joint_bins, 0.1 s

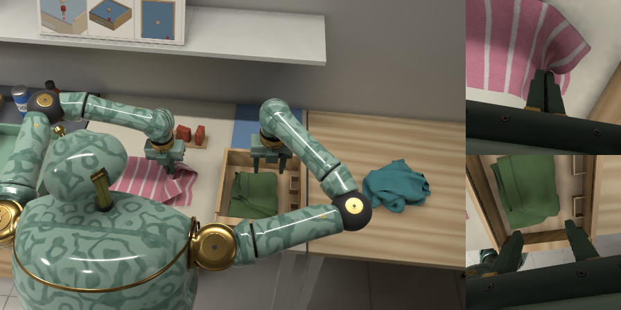R joints 135 75 -100 121 152 -128 88, 419 -347 192, 0 0 -100, 9 -100 0, 59. L joints 121 5 -108 95 129 -81 107, 470 -48 76, 0 -8 -100, 0 -100 8, 2. Torso joints 203. Base. Camera -398 -320 1213, 64 6 -77, 11 -99 2

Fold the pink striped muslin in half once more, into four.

128 128 128 128 128 128 128 136 126 123 127 124 127 128 129 0 128 128 128 128
